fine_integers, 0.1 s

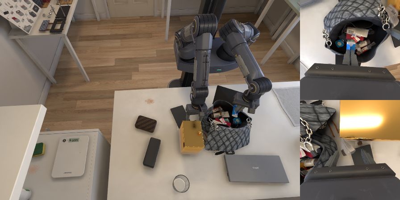R 551 -185 825, 28 2 -96, 7 -100 0, 70. L 545 42 926, 0 1 -100, -39 -92 0, 2. Base. Camera 962 -458 1746, -52 1 -85, 4 100 -1
55091,-18476,82545,-31028,-1053,-4370,7039,54528,4156,92641,-30747,6213,54,174,0,0,0

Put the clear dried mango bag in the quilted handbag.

55081,-18500,82536,-31022,-1048,-4367,7039,54559,4137,92697,-30744,6217,34,432,7,7,-2
